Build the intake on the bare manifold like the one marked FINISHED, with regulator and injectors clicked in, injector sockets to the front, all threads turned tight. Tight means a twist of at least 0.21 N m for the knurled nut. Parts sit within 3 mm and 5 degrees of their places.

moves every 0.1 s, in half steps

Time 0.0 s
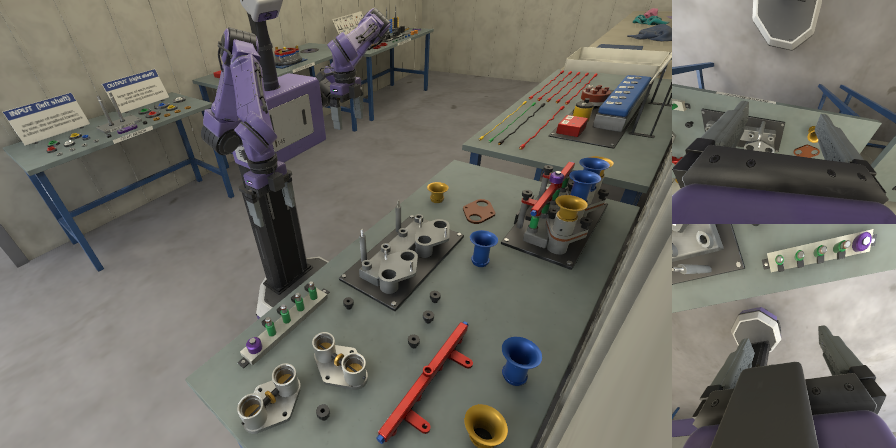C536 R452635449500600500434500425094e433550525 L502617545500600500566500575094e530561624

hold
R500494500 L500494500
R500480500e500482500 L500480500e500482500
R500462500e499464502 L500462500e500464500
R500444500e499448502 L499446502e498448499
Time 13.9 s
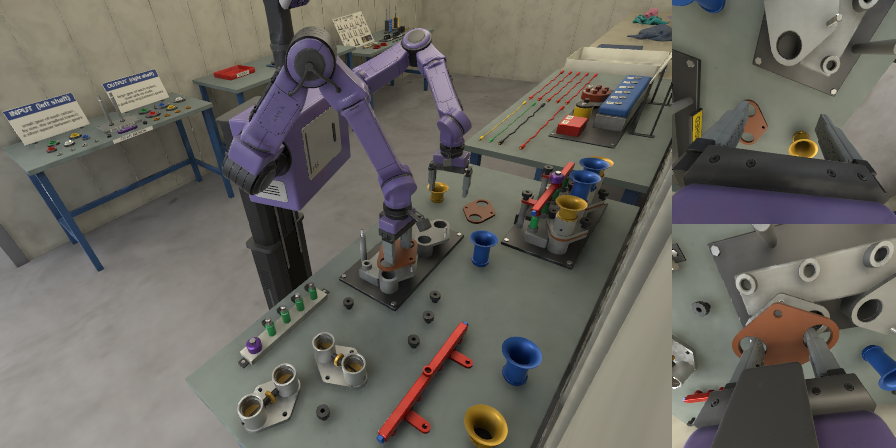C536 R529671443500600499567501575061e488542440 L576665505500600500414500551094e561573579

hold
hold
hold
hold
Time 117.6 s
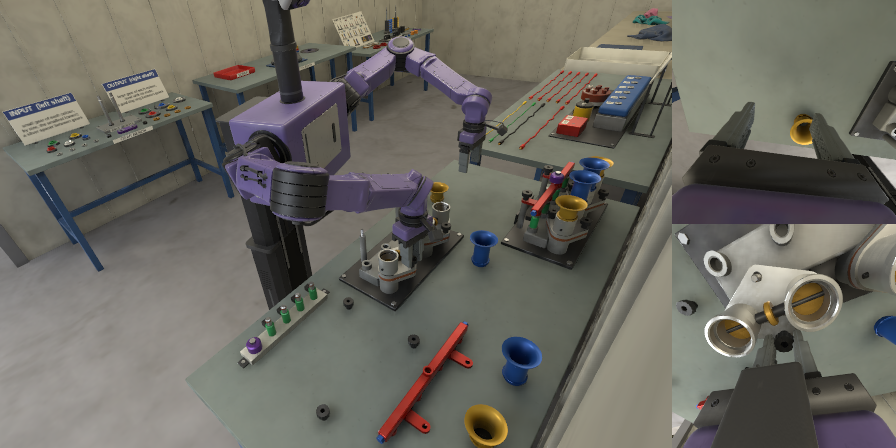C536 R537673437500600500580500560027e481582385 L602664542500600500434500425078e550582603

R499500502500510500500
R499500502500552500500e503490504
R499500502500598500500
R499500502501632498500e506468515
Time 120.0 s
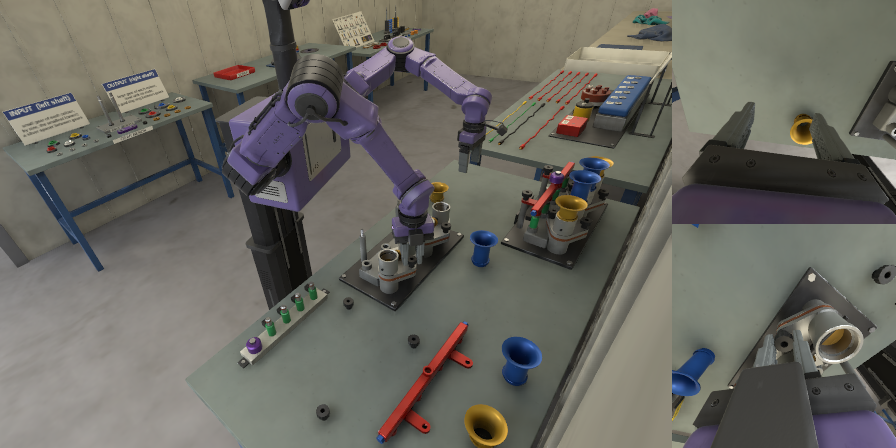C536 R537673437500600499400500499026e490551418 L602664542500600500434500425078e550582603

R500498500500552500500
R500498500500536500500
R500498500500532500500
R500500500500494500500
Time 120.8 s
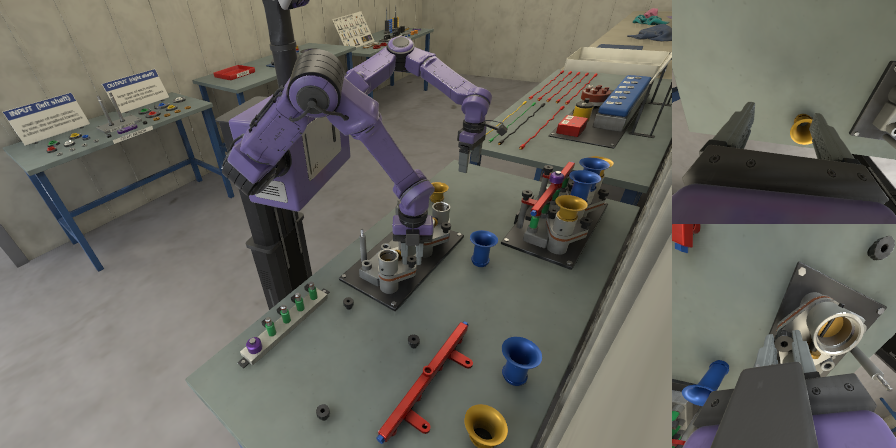C536 R537673437500600499401500514025e491549422 L602664542500600500434500425078e550582603

R500500500500496500510
R498500499500496500508
R498500499
hold
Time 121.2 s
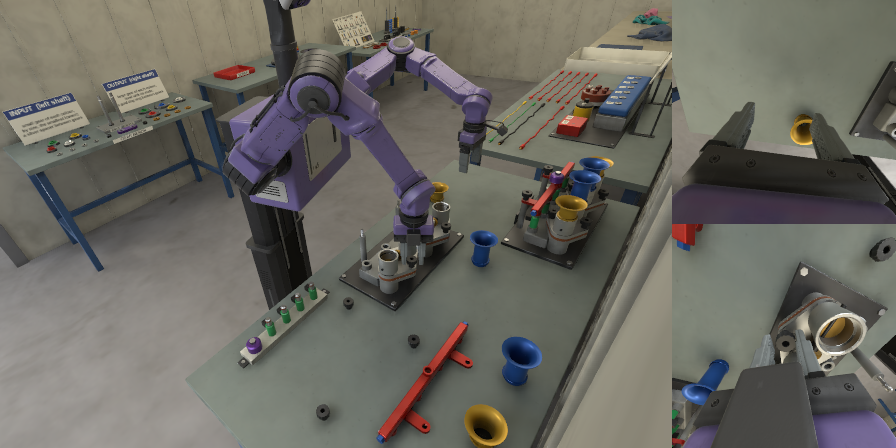C536 R537673437500600499401500513032e491549421 L602664542500600500434500425078e550582603

R496492500
R496466500
R491440495e457472483
R484430480500496500500e443468471
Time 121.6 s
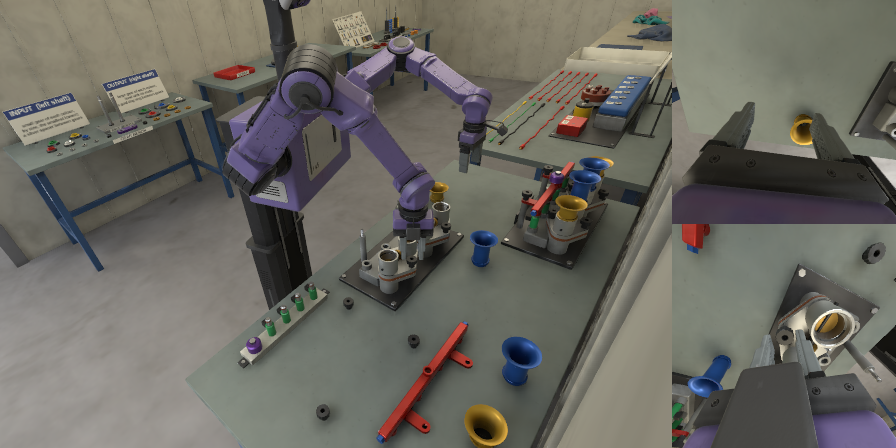C536 R537666436500600499401500512033e487547421 L602664542500600500434500425078e550582603

R469442456500492500500e435474456
R450462420500484500500e424482438
R434482391501478503500e413492426
R421500373501474503500e406506417
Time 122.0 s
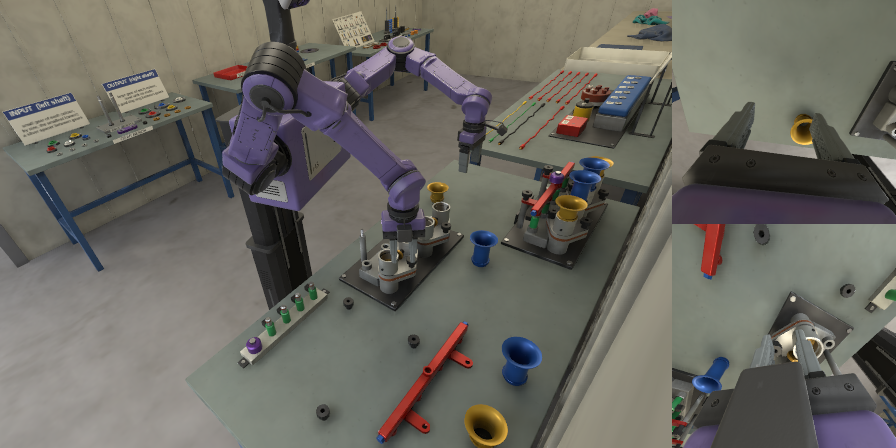C536 R528660422500600500400500502033e474543411 L602664543500600500434500425078e550582603

R415512367499472502511e405516419
R413522366500472500500e403524422
R415528367499472502500e405532428
R415532367499472502500e407540436
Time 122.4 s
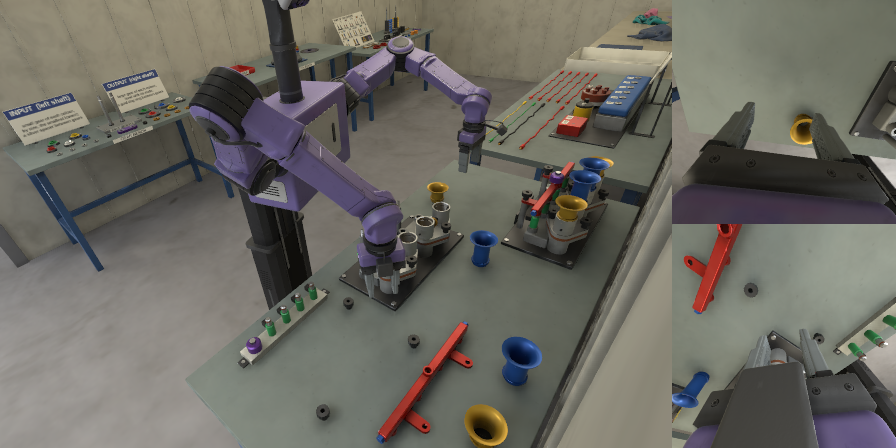C536 R513663399500600500401501486044e457547397 L602664542500600500434500425078e550582603

R416536366497472501500e408544443
R416540366497472501500e410548451
R415544367497474501500e418552458
R417546368499474502500e443540471
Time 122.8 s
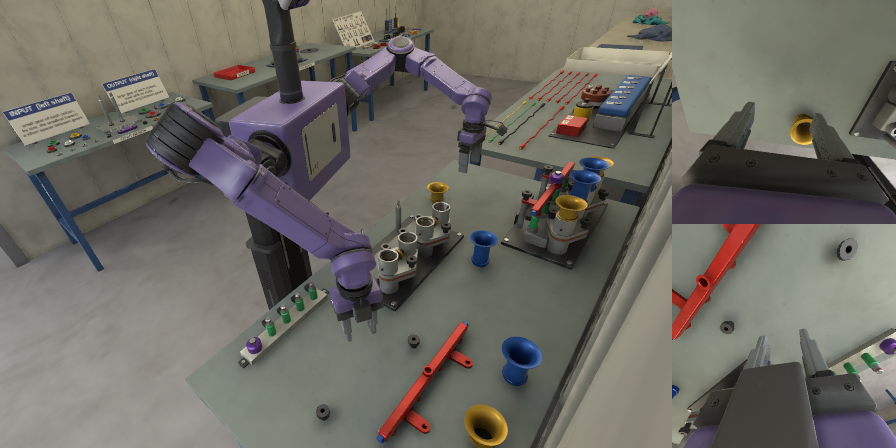C536 R499670377501600500405501470044e441556387 L602664542500600500434500425078e550582603

R416548370499474502500e475526484
R418552369499474502500e501516489
R424552377497476501500e514520487
R437550398497480501500e510528481
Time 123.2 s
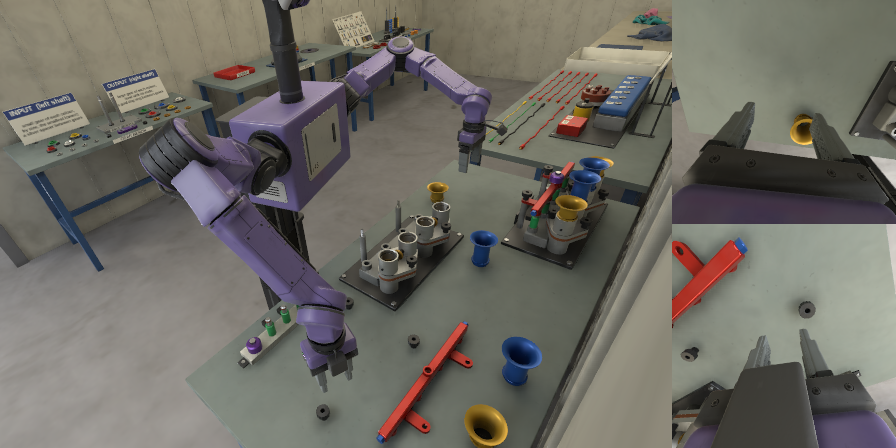C536 R485679356500600501411501455044e437561384 L602664542500600500434500425078e550582603

R452544424497484501500
R474528456
R488512480
hold
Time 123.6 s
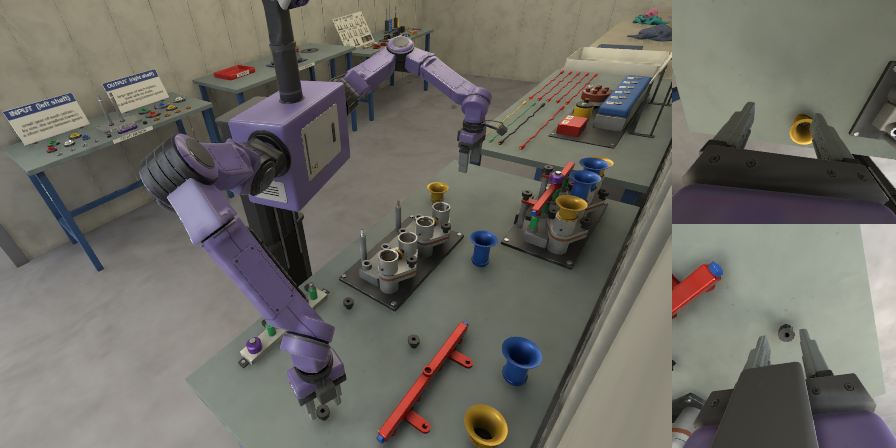C536 R480684348500600501413501450044e437565381 L602664542500600500434500425078e550582603

hold
hold
R495516504498502499500
R489530508498504499500
